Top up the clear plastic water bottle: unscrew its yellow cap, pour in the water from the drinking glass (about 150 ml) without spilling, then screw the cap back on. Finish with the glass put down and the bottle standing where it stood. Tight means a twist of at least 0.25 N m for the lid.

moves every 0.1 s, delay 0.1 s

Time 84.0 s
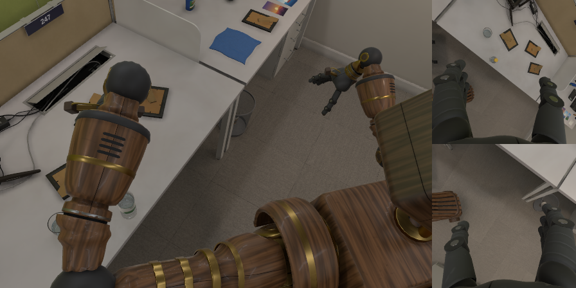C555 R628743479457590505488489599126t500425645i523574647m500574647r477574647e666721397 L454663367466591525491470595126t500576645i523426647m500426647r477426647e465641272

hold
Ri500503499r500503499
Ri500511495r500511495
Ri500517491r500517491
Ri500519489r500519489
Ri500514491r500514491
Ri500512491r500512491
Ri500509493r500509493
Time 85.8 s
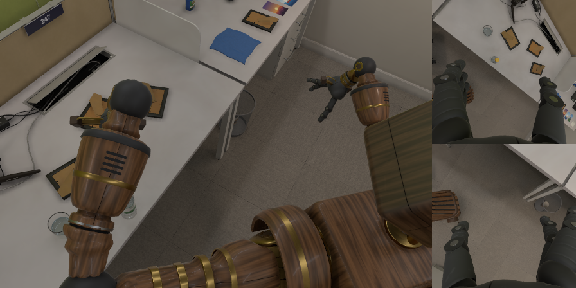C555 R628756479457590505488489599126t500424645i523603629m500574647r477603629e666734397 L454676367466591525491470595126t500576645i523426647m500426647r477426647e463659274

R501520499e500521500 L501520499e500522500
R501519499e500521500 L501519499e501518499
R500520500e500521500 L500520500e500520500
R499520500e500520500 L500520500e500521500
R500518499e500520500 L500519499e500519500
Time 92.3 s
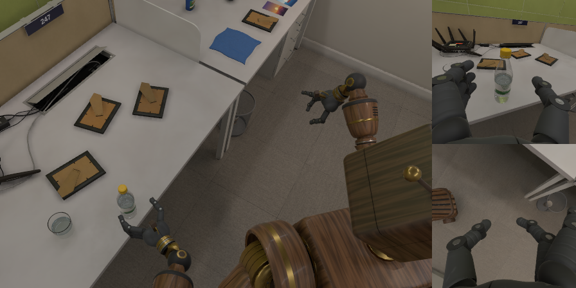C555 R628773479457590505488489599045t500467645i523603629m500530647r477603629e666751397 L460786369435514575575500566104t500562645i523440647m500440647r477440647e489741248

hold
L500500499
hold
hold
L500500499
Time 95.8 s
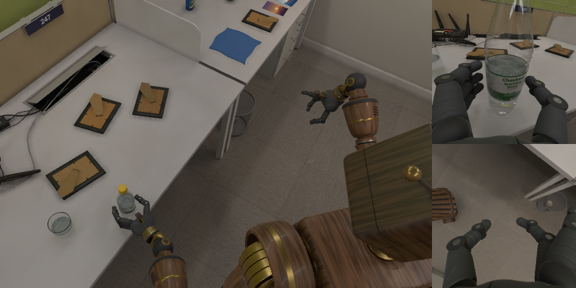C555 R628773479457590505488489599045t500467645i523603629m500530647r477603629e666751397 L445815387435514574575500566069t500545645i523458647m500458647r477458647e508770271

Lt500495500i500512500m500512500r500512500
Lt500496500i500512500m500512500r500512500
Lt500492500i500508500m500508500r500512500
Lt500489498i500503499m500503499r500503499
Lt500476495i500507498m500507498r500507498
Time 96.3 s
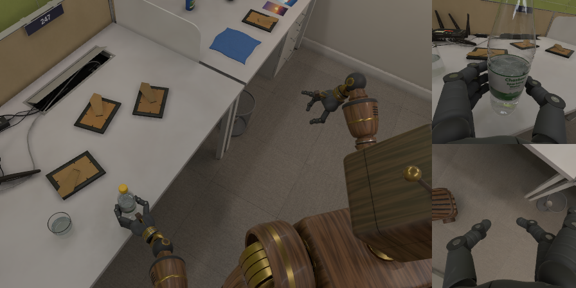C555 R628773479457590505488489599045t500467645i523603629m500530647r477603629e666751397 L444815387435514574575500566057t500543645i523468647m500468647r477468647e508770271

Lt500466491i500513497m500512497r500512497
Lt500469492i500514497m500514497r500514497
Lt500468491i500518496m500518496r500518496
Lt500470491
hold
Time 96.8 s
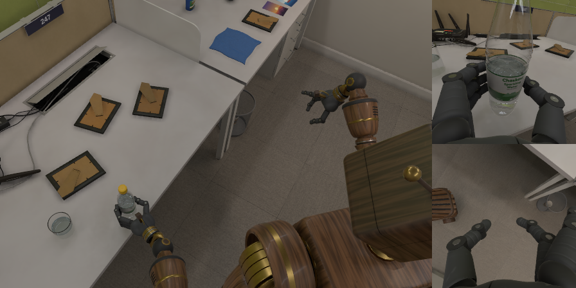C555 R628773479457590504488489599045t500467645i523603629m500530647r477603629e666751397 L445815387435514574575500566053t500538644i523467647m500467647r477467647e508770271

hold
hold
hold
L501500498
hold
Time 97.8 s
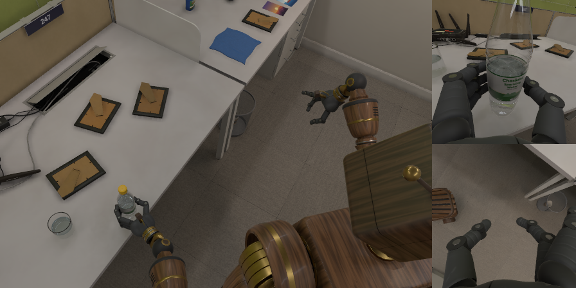C555 R628773479457590504488489599045t500467645i523603629m500530647r477603629e666751397 L445812387435514575576500565053t500538644i523467647m500467647r477467647e507769269

L519473513500506500500
L531482521501510500500
L538493526501513501500
L542498529500515500500
L542499530500515500500
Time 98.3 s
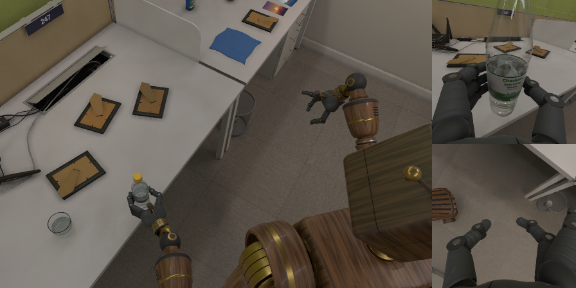C555 R628773479457590505488489599045t500467645i523603629m500530647r477603629e666751397 L462805398451514586587500550053t500538644i523467647m500467647r477467647e510770269

L540501529500514500500
L539502530500514500500
L540502531500515499500
L541501530500515499500
L542500529500515500500
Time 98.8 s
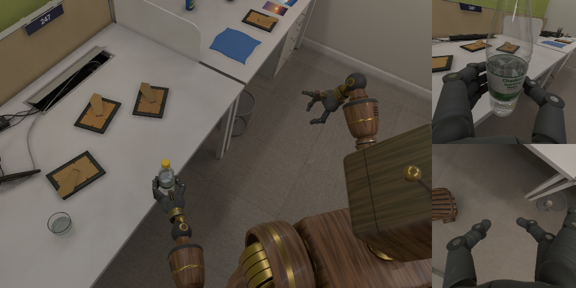C555 R628773479457590505488489599045t500467645i523603629m500530647r477603629e666751397 L485806414475514596597500526053t500538644i523467647m500467647r477467647e521777277

L543499529500515500500
L544498528500516500500
L545497527500516500500
L544497528500515500500
R499499499 L542499529500515500500
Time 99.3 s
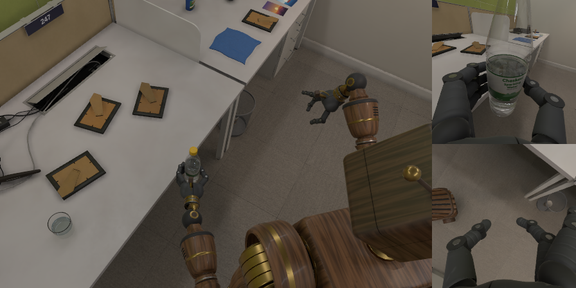C555 R628773479457590505488489599045t500467645i523603629m500530647r477603629e666751397 L510805429502514599600500498053t500538644i523467647m500467647r477467647e531782289

R494498499500502499500 L542500530500515500500
R486496498499504497500 L542500530500515500500
R475493495498506494500 L542500530500515499500
R467491493497508492500 L542500529500515499500
R459490493497510490500 L541500529499515500500
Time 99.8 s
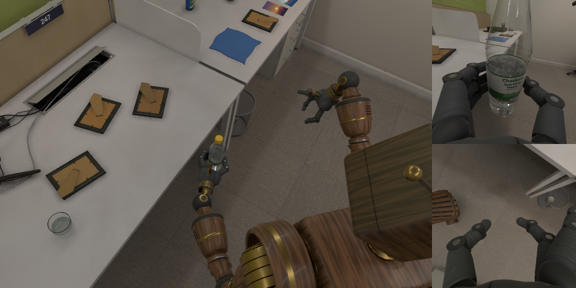C555 R619771478464593505497493600045t500467645i523603629m500530647r477603629e655750398 L534806444528513595596500472053t500538644i523467647m500467647r477467647e540783307

R455489493497512489500 L541499530499515500500
R453488492497512489500 L542499531500515500500
R453488492497512489500 L542500530500515500500
R453488492497512489500 L542499530499514500500
R454488492497511489500 L542499530499514500500
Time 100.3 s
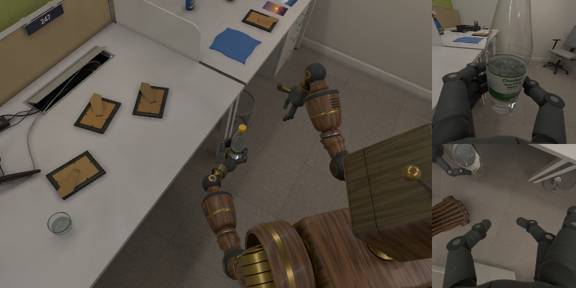C555 R594765475485599504518499598045t500467645i523603629m500530647r477603629e630739398 L558806460552514584585500447053t500538644i523467647m500467647r477467647e546778329

R458489493497510490500 L539499528500514500500
R464491494497509491500 L534499524500512500500
R474493495498507493500 L525499517499509500500
R483495496499505496500 L516499511499506500500
R492497497 L508498505
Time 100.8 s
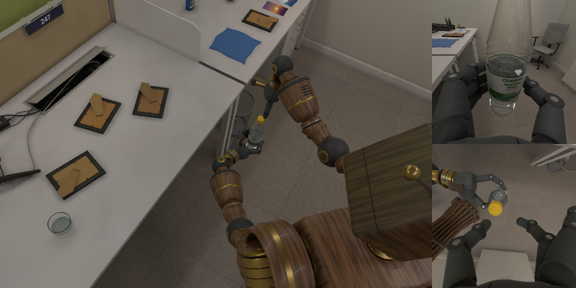C555 R577761473500600500533500594045t500467645i523603629m500530647r477603629e617722399 L574806471568514572573500432053t500538644i523467647m500467647r477467647e547768349

R498498499 L503498501
hold
hold
hold
hold
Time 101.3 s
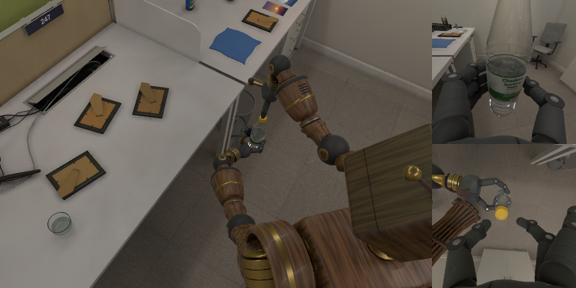C555 R576761473500600500533500594045t500467645i523603629m500530647r477603629e617721399 L575806471568514572573500431053t500538644i523467647m500467647r477467647e547768349

hold
R500499499
R499499498 L499498499
hold
R499499499
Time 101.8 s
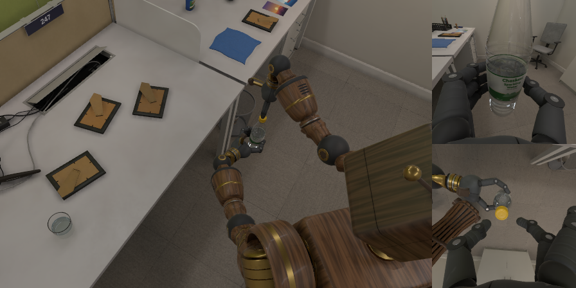C555 R576761472500600500533500594045t500467645i523603629m500530647r477603629e616722399 L575806471568514572573500431053t500538644i523467647m500467647r477467647e547768349

hold
hold
R500500498500514500500
R500502496500529500500
R500504496500540500500
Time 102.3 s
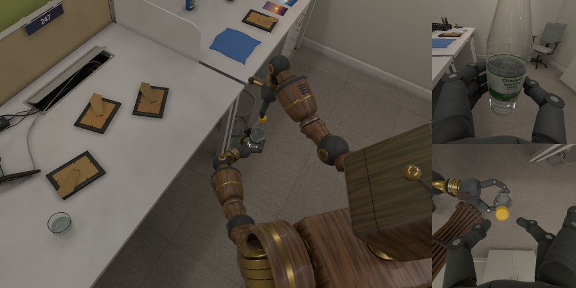C555 R576761472500600500552500585045t500467645i523603629m500530647r477603629e616722399 L575806471568514572573500431053t500538644i523467647m500467647r477467647e547768349

R500506496501547500500
R500508497500550500500
R500510498500550500500
R501510499500550499500
R500511499500550500500
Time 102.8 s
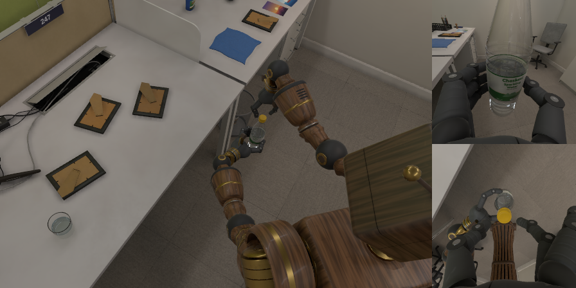C555 R576766471500600500600500510045t500467645i523603629m500530647r477603629e616726397 L575806471568514572573500431053t500538644i523467647m500467647r477467647e547768349

R500510499500551500500
R500509499500550500500
R501507499500546500500
R501504499500537500500
R500501500500525500500
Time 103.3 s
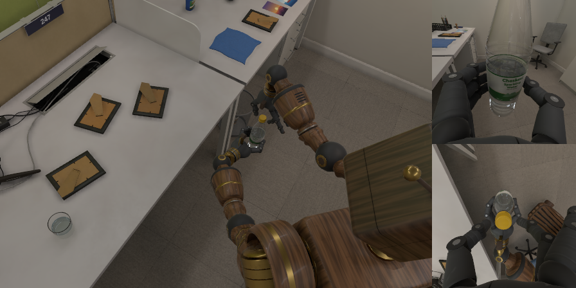C555 R576771471500600500572500431045t500467645i523603629m500530647r477603629e617727397 L575806471568514572573500431053t500538644i523467647m500467647r477467647e547768349

R500500500500512500500
Lt500471492r500518495
hold
hold
hold
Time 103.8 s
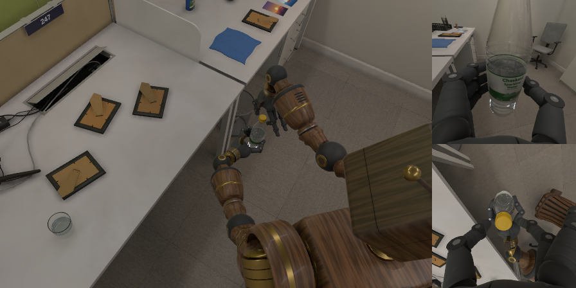C555 R576771471500600499564500423045t500467645i523603629m500530647r477603629e617727397 L575806471568514572573500431053t500538644i523467647m500467647r477468647e547768349

Rt500505500m500495500
hold
Rt500505500m500495500
Rt500505500m500495500
Rt500505500m500495500
Rt500505500m500495500
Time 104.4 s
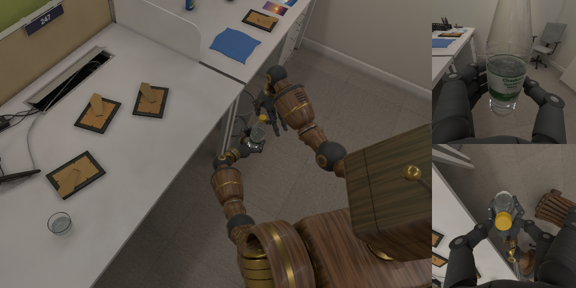C555 R576771471500600500565500424034t500473645i523603629m500524647r477603629e617727397 L575806471568514572573500431053t500538644i523467647m500467647r477468647e547768349

Rt500505500m500495500
Rt500501500m500499500
Rt500510497i500497502m500485495r500497502
Rt500520492i500494505m500469486r500494505
Rt500529487i500494505m500458476r500494505
Rt500528487i500494505m500460477r500494505
Ri500494505m500462479r500494505
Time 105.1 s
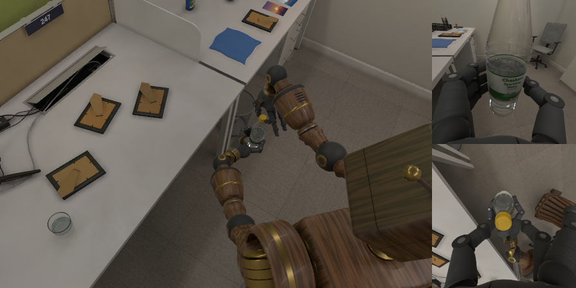C555 R576771471500600499565500424024t500477644i523598633m500519646r477598633e617727397 L575806471568514572573500431053t500538644i523467647m500467647r477468646e547768349

Rt500522491i500493505m500469485r500493505
Rt500524490i500493504m500465482r500493504
Rt500527488i500493504m500461478r500493504
Rt500528487i500493504m500460477r500493504
Ri500493504r500493504
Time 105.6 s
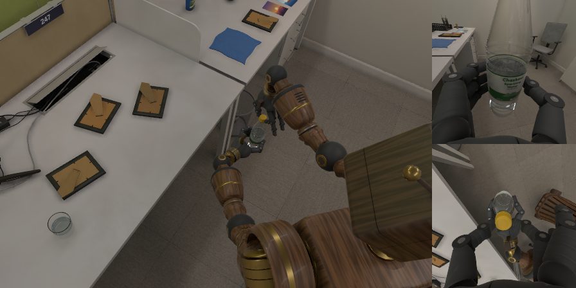C555 R576771471500600499564499424024t500478644i523588640m500519646r477588640e617727397 L575806471568514572573500431053t500538644i523467647m500467647r477468646e547768349

Ri500493504r500493504
Ri500493503r500493503
hold
hold
hold
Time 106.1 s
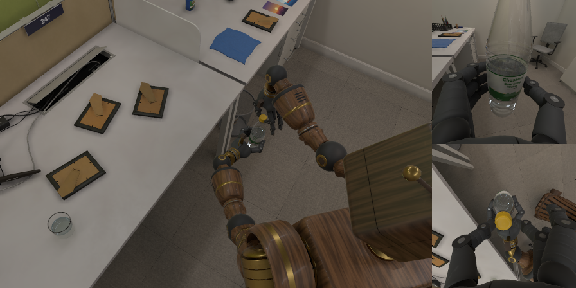C555 R576771471500600499564499424024t500478644i523578645m500519646r477578645e617727397 L575806471568514572573500431053t500538644i523467647m500467647r477468646e547768349

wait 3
R500499499501496500500
R500499499501492500500
R500498499500489500500
R500498500500488500500
R500499500500488500500t500526489i500499501m500463480r500499501
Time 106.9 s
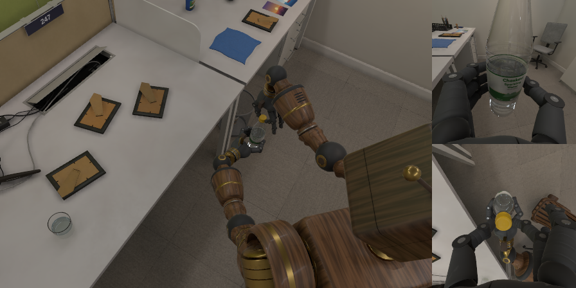C555 R576771471500600500575499434024t500478644i523578645m500519646r477578645e617727397 L575806471568514572573500432053t500538644i523467647m500467647r477468646e547768349

R500499499500488500500t500528487m500460477
R500498499501488500500
R500498499501488501500
R500499499500488501500
R500499500500487500500
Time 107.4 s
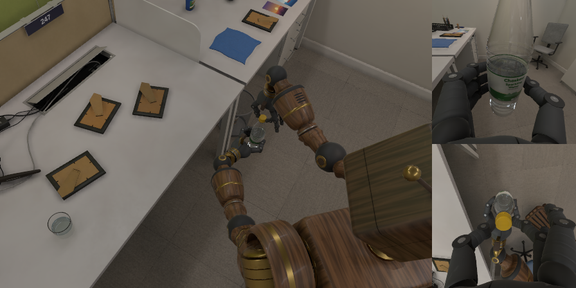C555 R576771471500600500587500450024t500478644i523577646m500519646r477577646e617728397 L575806471567514573574500432053t500539645i523468646m500468646r477468646e547768349

R500499500500486500500
R500498500500485500500
R500498499500483500500
R500498499501480500500
R500499499501476501500
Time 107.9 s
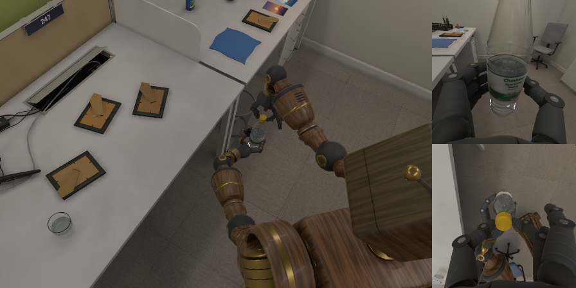C555 R576771471501600500597499478024t500478644i523577646m500519646r477577646e616727397 L575806471568514572573500432053t500538645i523468646m500468646r477468646e547768349

R500498500500471501500
R500499500500464500500
R500499500500458500500
R499498499500453500500
R499498499500450500500
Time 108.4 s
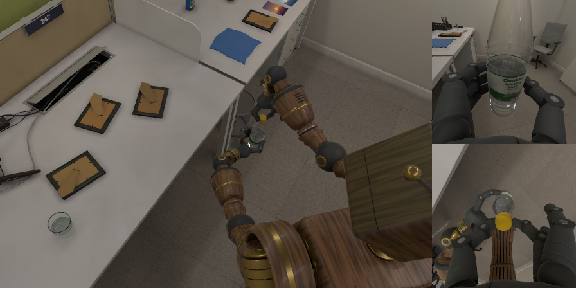C555 R576771471501600500589499546024t500478644i523577646m500519646r477577646e616727397 L575806471568514572573499431053t500538645i523468646m500468646r477468646e547768349

R500498499500448501500
R500499500499448501500
R500499500499448500500
R500499499500448500500
R499498499500448500500
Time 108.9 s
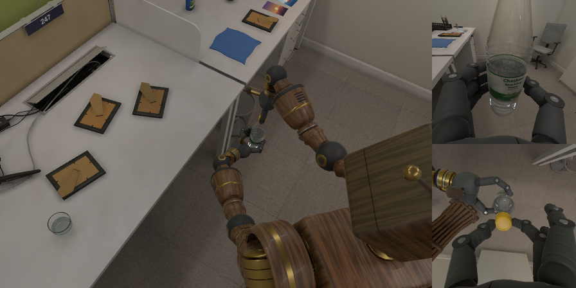C555 R576771471500600500511500599024t500478644i523577646m500519646r477577646e616727397 L575806471568514572573499431053t500538645i523468646m500468646r477468646e547768349

R499498499500448500500
R500498499500447500500
R500499499499447500500
R500499499499448500500
R500499499500448500500
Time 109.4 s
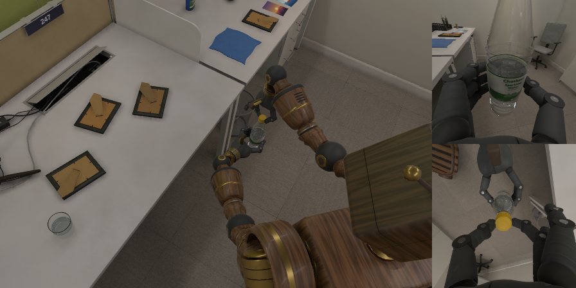C555 R575771471500600500423500564024t500478644i523577646m500519646r477577646e616727397 L575806471568514572573499431053t500539645i523468646m500468646r477468646e547768349

R501499499500448500500
R500498499500448500500
R500498499500449500500
R500499499500450500500
R501499499500450500500
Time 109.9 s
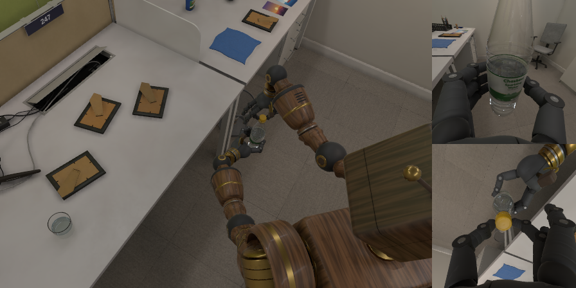C555 R575771471500600500404500473024t500478644i523577646m500519646r477577646e616727397 L575806471568514572573500431053t500539645i523468646m500468646r477468646e547768349

R501499499500450500500
R501499499500450499500
R501499499500450499500
R500499499500451500500
R500499499500451500500
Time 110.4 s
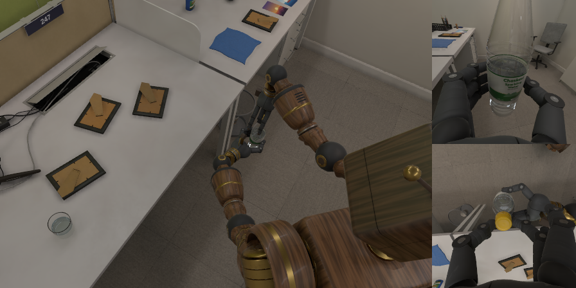C555 R575771471500600500465500406024t500478644i523577646m500519646r477577646e616727397 L575806471568514572573500431053t500539645i523468646m500468646r477468646e547768349

R501499499500452500500
R500499499500456500500
R500498499500469500500
R500496499500486500500
R500493499
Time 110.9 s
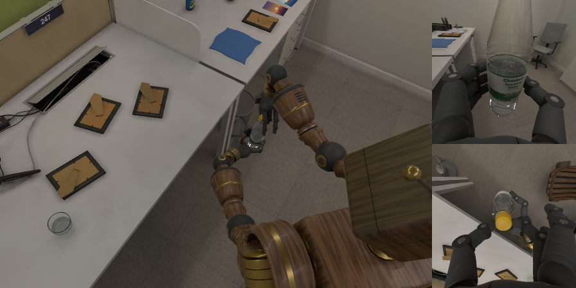C555 R576770471500600500528500404024t500478644i523577646m500519646r477577646e616727397 L575806471568514572573500431053t500539645i523468646m500468646r477468646e547768349

R500490499
R500488500
R500486500
R501488499
R501492499
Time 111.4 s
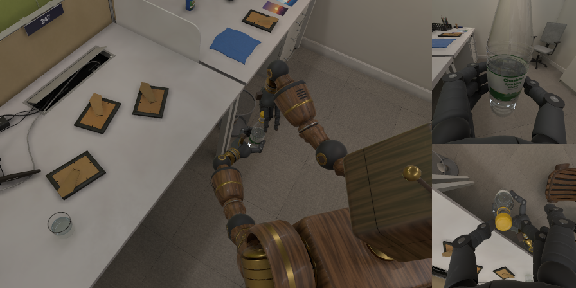C555 R576764471500600500528500404024t500478644i523577646m500519646r477577646e616725398 L575806471568514572573500431053t500539645i523468646m500468646r477468646e547768349

R500495499
hold
hold
hold
hold
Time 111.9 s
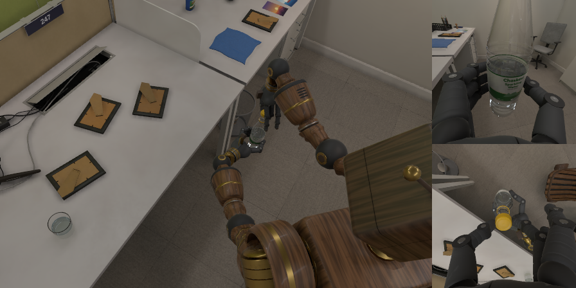C555 R575763471500600500528500404024t500478644i523577646m500519646r477577646e616725398 L575806471568514572573500431053t500539645i523468646m500468646r477468646e547768349

L493499497500497500500
L484499493500494500500
L473499489500490500500
R500498499 L463498485501486500500
L456498482501484500500
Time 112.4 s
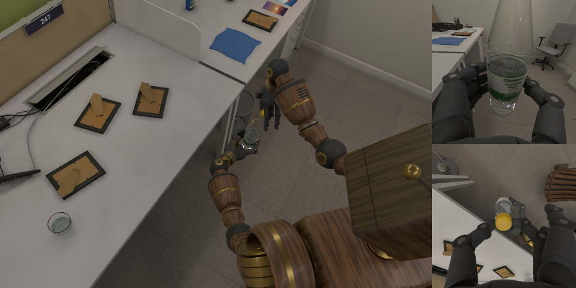C555 R575763471500600500529500404024t500478644i523577646m500519646r477577646e616724398 L563806467557514581582500443053t500539645i523468646m500468646r477468646e546774339

R502499500 L454498482500483500500
L453498484500482500500
L453499484501481500500
L452499483501481500500
L451498482500481500500
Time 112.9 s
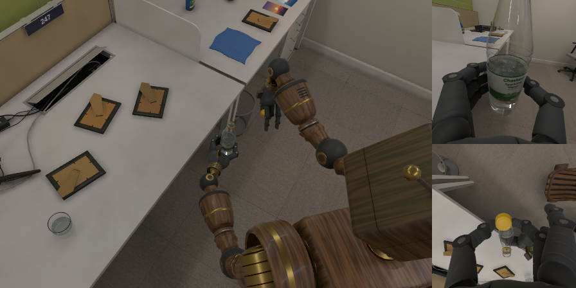C555 R576763471500600500528500404024t500478644i523577646m500519646r477577646e616724398 L536806459527514595596500473053t500539645i523468646m500468646r477468646e542781322

L451498482500481500500
R499499499 L450498483501481500500
L450497487502481500500
L450495491502482501500
L450495492502482501500
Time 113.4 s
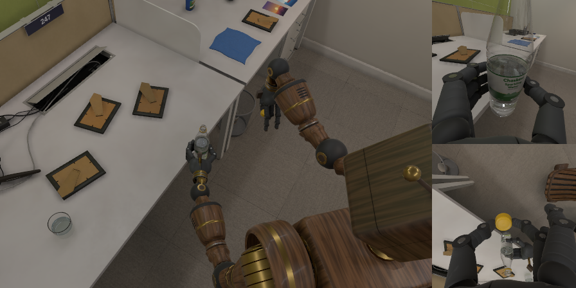C555 R575763471500600500528500404024t500478644i523577646m500519646r477577646e616724398 L508805453494512599600500506053t500539645i523468646m500468646r477468646e535782314

L449495490502481500500
L449498487501481500500
L450499484500481500500
L451500482499480500500
L452502479498480500500
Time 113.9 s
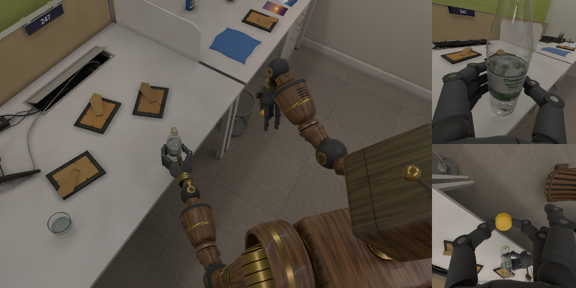C555 R575763471500600500528500404024t500478644i523577646m500519646r477577646e616724398 L480804446460510591592500540053t500539645i523468646m500468646r477468646e529781312

L453503476498481499500
L454503475498481499500
L453502478498481499500
L453501483499481500500
R501499499 L459505487499484501500
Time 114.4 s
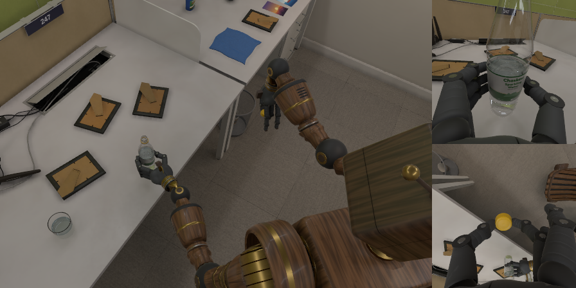C555 R576763471500600500528500404024t500478644i523577646m500519646r477577646e616724398 L453805435432514572573500569053t500539645i523468646m500468646r477468646e522779314

L467512490499487500500
L480518494500492500500
L493519498
L500515499
L501507499
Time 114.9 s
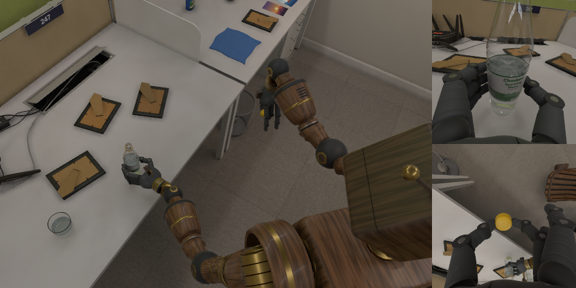C555 R575763471500600500528500404024t500478644i523577646m500519646r477577646e616724398 L444814432424514563564500577053t500539645i523468646m500468646r477468646e520776321

L501503499t500470492i500518495
L501500500
hold
hold
L501501500t500484497i500509498m500509498r500508498
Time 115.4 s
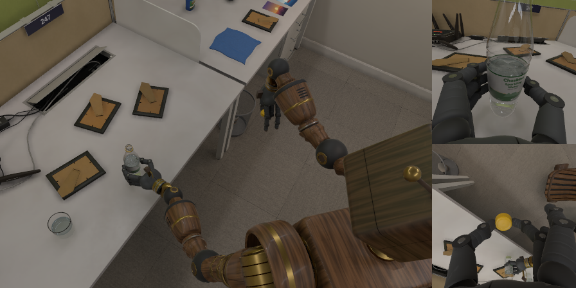C555 R575763471500600500528500404024t500478644i523577646m500519646r477577646e616724398 L444815432424514563564500577053t500539645i523468646m500468646r477468646e520776322

Lt500501500i500501500m500501500r500501500
Lt500502500i500499500m500499500r500499500
Lt500502500i500498500m500498500r500498500
Lt500502500i500497500m500497500r500497500
Lt500506500i500490500m500490500r500490500
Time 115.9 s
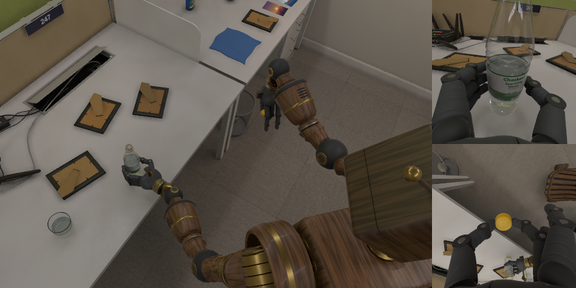C555 R576763471500600500528500404024t500478644i523577646m500519646r477577646e616725398 L444815432424514563564500577060t500542645i523465646m500465646r477465646e520776322

Lt500517500i500480500m500480500r500480500
Lt500521500i500475500m500475500r500476500
Lt500517500i500482500m500481500
Lt500509500
Lm500497500
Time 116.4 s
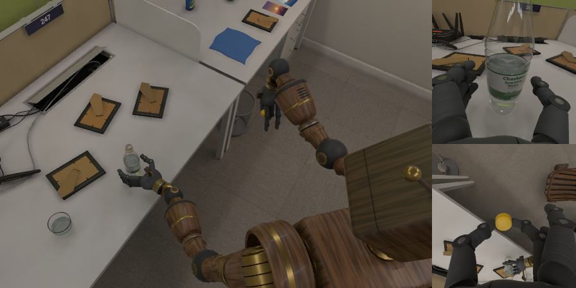C555 R576763471500600500528500404024t500478644i523577646m500519646r477577646e616725398 L444815432424514563564500577104t500562645i523440647m500439647r477440647e520776322

hold
hold
hold
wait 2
L503499498
L508498494
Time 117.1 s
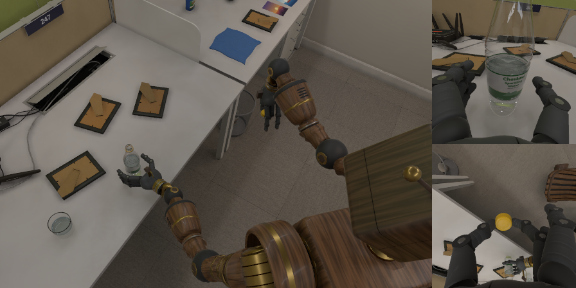C555 R576763471500600500528500404024t500478644i523577646m500519646r477577646e616724398 L444815432424514563564500577106t500563645i523440647m500439647r477440646e520776321

L516497487
L524496479500499500500
L521495470500496499500
L508492462500492497500
L491493461499489495500
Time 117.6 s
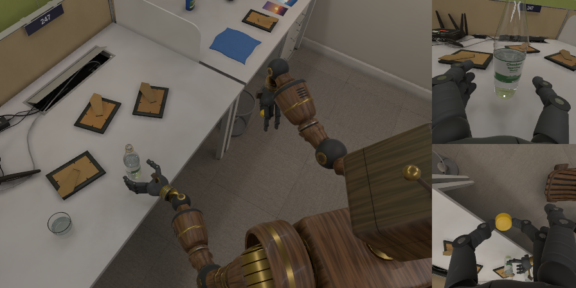C555 R575763470500600500528500404024t500478644i523577646m500519646r477577646e616725398 L452813420421515560560500580106t500563645i523439647m500439647r477440646e526781306

L476495465498487494500
L467495467498485494500
L465495466498484494500
L466495465498484493500
L466495465499484493500
